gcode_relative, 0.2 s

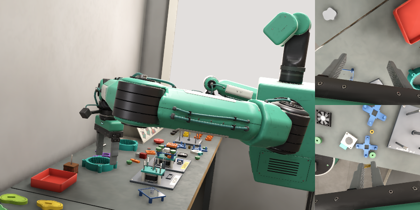R 363 -590 124, 0 -1 -100, 40 -92 1, 15. L 578 162 128, 0 0 -100, 74 -67 0, 90. Base. Camera 156 1282 493, 23 -96 -15, -96 -25 10

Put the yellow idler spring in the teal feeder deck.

T1 G91 G1 X10.0 Y52.5 Z3.1 A-0.3 B0.0 C6.5 S12.5
